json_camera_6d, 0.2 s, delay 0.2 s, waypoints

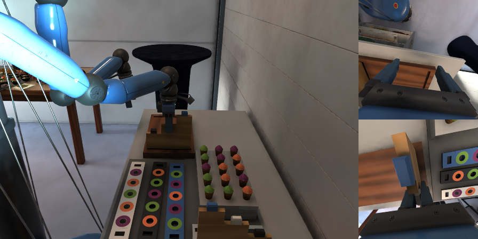R -42 37 1087, -1 90 43, 1 43 -90, 17. L -242 -92 1306, 13 89 43, 1 -44 90, 94. Base. Camera 638, 1 -90 -44
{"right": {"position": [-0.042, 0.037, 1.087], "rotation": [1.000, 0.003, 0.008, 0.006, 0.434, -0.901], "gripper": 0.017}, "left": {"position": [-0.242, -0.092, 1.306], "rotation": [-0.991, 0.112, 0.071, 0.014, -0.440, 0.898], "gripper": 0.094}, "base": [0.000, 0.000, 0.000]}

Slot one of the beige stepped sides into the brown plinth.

{"right": {"position": [-0.042, 0.050, 1.092], "rotation": [1.000, -0.001, 0.005, 0.005, 0.432, -0.902], "gripper": 0.000}, "left": {"position": [-0.242, -0.092, 1.305], "rotation": [-0.991, 0.112, 0.071, 0.014, -0.441, 0.898], "gripper": 0.094}, "base": [0.000, 0.000, -0.001]}
